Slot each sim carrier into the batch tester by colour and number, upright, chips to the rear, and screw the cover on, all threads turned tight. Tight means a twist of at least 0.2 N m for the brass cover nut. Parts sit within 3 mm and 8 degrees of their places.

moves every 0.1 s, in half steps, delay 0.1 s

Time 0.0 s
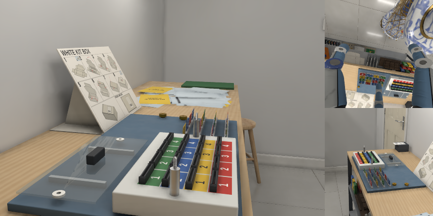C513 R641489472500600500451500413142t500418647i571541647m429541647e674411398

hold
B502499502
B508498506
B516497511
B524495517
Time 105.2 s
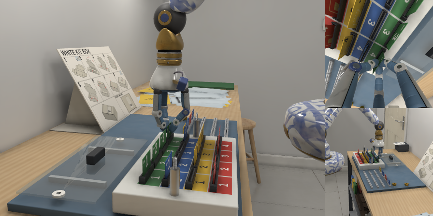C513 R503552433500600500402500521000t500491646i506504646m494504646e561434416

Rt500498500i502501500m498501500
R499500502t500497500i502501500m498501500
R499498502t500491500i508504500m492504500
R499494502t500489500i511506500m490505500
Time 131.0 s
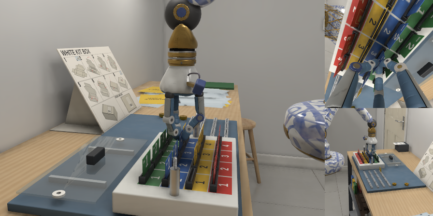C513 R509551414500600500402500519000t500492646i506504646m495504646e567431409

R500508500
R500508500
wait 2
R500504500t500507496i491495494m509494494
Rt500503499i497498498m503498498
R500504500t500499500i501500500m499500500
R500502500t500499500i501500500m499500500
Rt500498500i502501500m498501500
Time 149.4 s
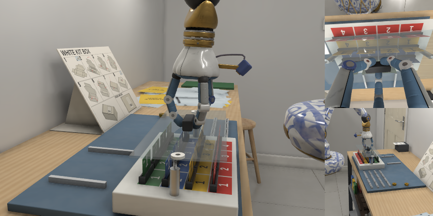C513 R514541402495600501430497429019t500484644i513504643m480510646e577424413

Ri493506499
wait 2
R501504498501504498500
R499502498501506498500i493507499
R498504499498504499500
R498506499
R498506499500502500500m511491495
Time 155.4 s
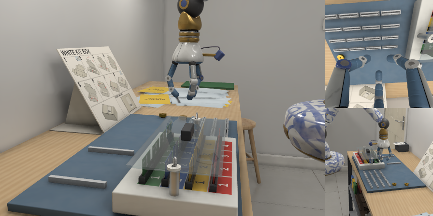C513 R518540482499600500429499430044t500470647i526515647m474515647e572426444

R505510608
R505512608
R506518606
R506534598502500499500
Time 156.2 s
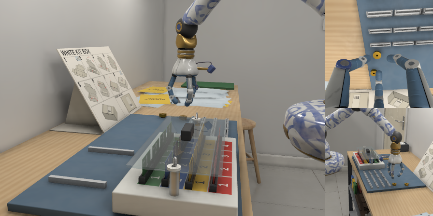C513 R520556523501600501430501429044t500470647i526515647m474515647e563444470

R499538502
R500516500
hold
R501500498
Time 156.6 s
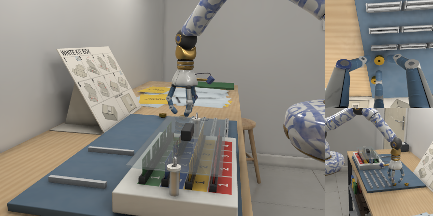C513 R519563524500600501430501429044t500470647i526515647m474515647e560450473

hold
R500500500
hold
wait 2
R498512499t500506500i495497500m505497500
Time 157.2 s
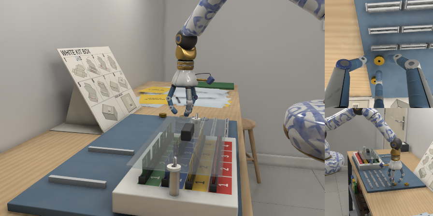C513 R519563524500600502430501429044t500470647i526515647m474515647e560450473

R494524498t500512500i490494500m510494500
R496522501t500509500i492495500m508495500
R498514499t500505498i493496497m507496497
Rt500509495i488493493m513493493
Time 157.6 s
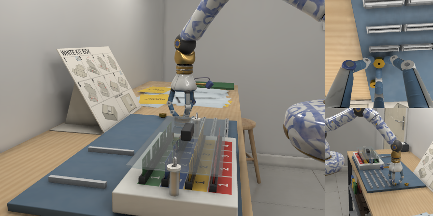C513 R519568524500600502430501429026t500480647i518511647m482511647e559452474

Rt500511495i486492493m513492493
Rt500509497i490494496m509495496
Rt500510496i488493494m510494495
Rt500509496m511494495
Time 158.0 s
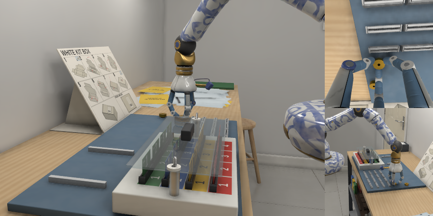C513 R519568523500600502430501429022t500481646i517510646m484509645e558453474

R500498500i488492494
R500488500
R501474496
R502452486500494500500
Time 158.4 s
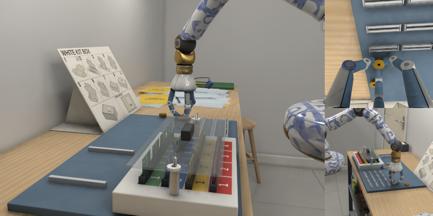C513 R519566523500600502430501429022t500481646i516510646m484509645e559452474

R501434469500486500500
R502430444500470500500
R502436425501452498500t500511495i487491493m513493494
R503450413501434498500t500513494i485490491m515492492
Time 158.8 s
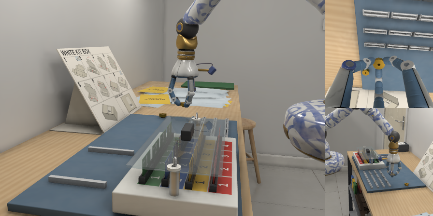C513 R519553514499600502443501418022t500481646i516510646m484509645e563442468

R502462402499420498500t500514493i483489490m516491491
R503472399499416498500e528458456
R502480396501416498500
R502484396501418498500
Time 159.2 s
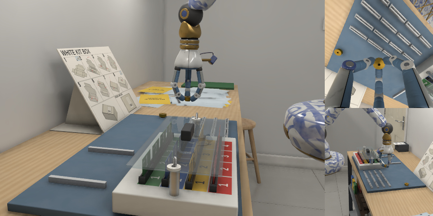C513 R520545493500600502500502400021t500481645i517509646m485509645e571430457

R503484399499418498500
R503484399499416498500
R503484399499420498500
R504484397499432498500
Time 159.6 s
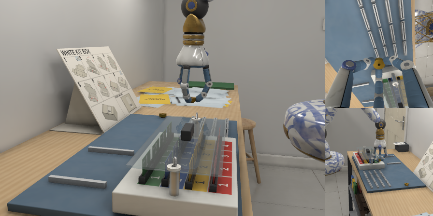C513 R521541470500600502560502420021t500481645i517510646m485509645e577424450

R501486398498446499500
R501490406500466500500t500511495i486490492m513492493
R503496420500484500500t500509496i488491493m511493494
R503504442i489492494m510494495
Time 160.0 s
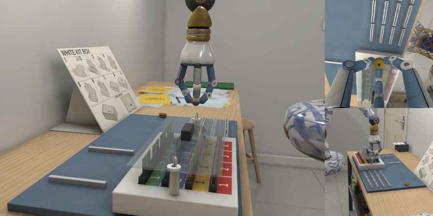C513 R521539448500600503584502445021t500481645i517509646m485509645e581420443

R501508469
R500506487
R501502496498500499500
hold
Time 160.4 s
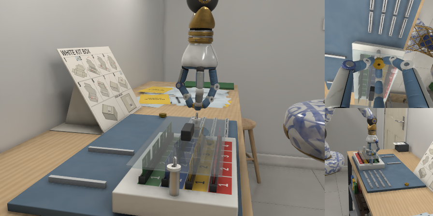C513 R522540442500600502584501446021t500481646i517509646m485509645e580420440

hold
hold
R498506501498500499500
R496512501
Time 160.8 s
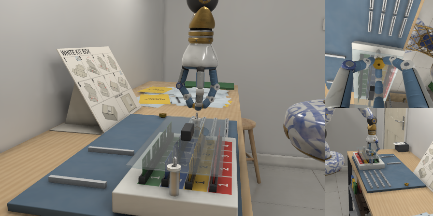C513 R522540442500600501584501446021t500481646i517509646m485509645e580420440

R498514501
R500512500
R500508500
hold
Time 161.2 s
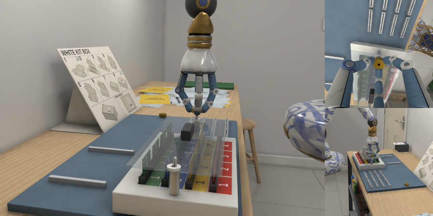C513 R521543442500600501584500446021t500481646i517509646m485509645e578421441

hold
hold
R500504500
R500508500
R500508500
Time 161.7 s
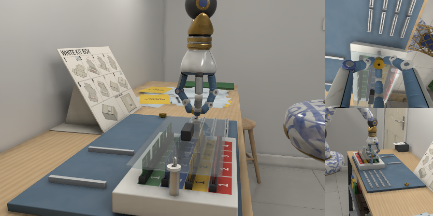C513 R521544442500600501584500446021t500481646i517509646m485509645e577422441

R500506500500504500500
R500504500500524500500
R500502500500550500500t500511495i486490492m512492493
R500502500500580500500t500512494i484490491m514491492e495500475
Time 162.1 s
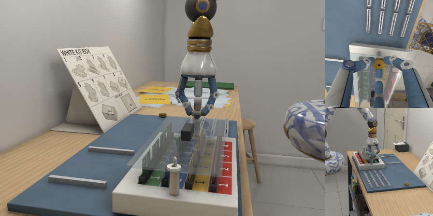C513 R521545442500600501580500440022t500481645i517509646m485509645e577422441

R500502500500604500500t500514494i482489490m515490491
R500502500501614498500
R502502499501616498500
R502502499500616500500
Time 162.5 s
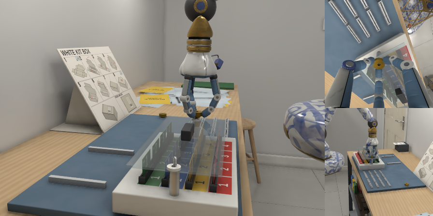C513 R521545442501600501521501402021t500481646i517509645m485508645e576422436

R502502499500616500500
R502502499501616498500
R503504497501616498500e493506467
R503504497500616500500
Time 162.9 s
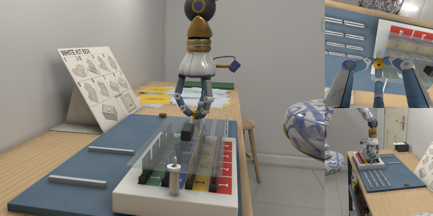C513 R521545442501600501438501422021t500481646i516509645m484508645e575422431

R503504497500616500500
R501504496501616498500
R502504494501616498500
R502504494501616498500t500514493i485489491m517492491e493508462
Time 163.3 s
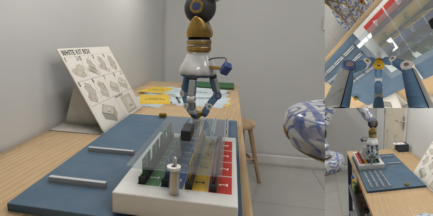C513 R521545442500600501401500487021t500481646i516509645m484508645e574423424

R502504494501616498500
R500504494502616499500
R499504496502616501500
R499504496502616501500i484487491
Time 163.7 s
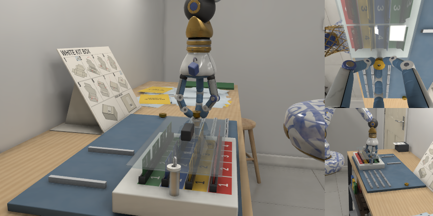C513 R521545442501600501434500575021t500482645i516510645m484509645e573425417

R499506496501616498500e490518457
R499506496501616498500
R499506496501614498500
R499506498501614498500
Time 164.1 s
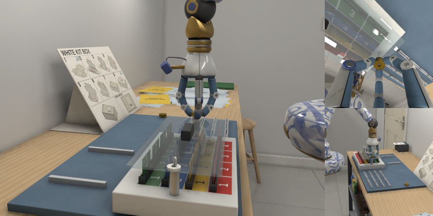C513 R521545442501600501516499599021t500482645i517510646m485509645e572428409

R499506498502616499500e487530452
R501506498502616499500
R501506498502612499500
R500508500501592498500i482489490m514490491
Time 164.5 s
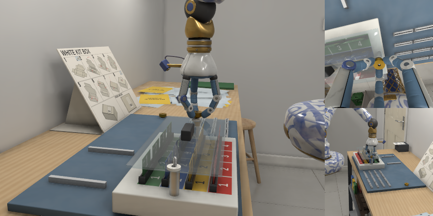C513 R521545442500600501586499551021t500482645i518509646m486509645e570433399

R500508500501566498500
R500506500500536500500
R500506500500512500500
hold
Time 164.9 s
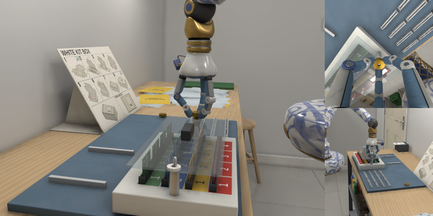C513 R521545442500600501600500503021t500481645i517509646m485508645e569437394

hold
Rt500507497i491494495m508495496
R500504500498496499500t500499500i499500500m501500500
R500504500498476499500i501500500m499500500
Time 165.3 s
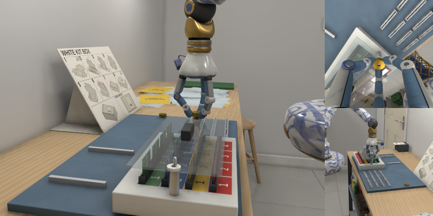C513 R521545442500600501600500502021t500481645i517509645m485508645e569437394

R500504500500450500500t500499500i501501500m499501500e500492513
R501504498500420500500t500498500i502500500m499501500
R501500498498398501500
R500498500498388501500m499501500
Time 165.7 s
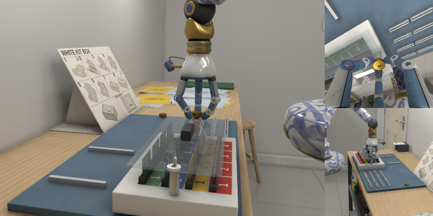C513 R521545442501600501588499547027t500479645i520511646m483509645e569435397

R500498500498386501500
R500498500498386501500
R500498500498386501500e508482536
R500498500499384502500
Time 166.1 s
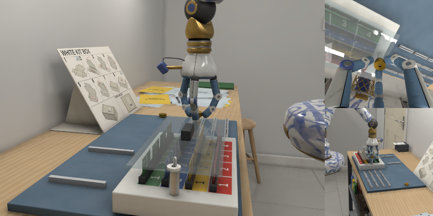C513 R521545442501600500521499598028t500478645i521510646m482510645e571429407

R500500500499384502500
R500498500498386499500
R500498500498386499500
R500500500498386501500m502500499
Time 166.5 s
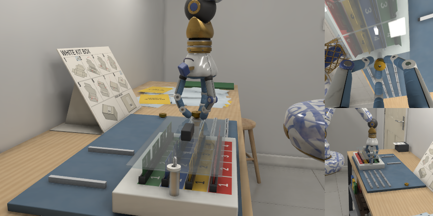C513 R522545442501600501437500578028t500478645i520510646m481510645e573425415

R500498500498386501500
R500498500500386500500
R500498500500386500500m503499499
R500500500498386499500m503499499e503496524
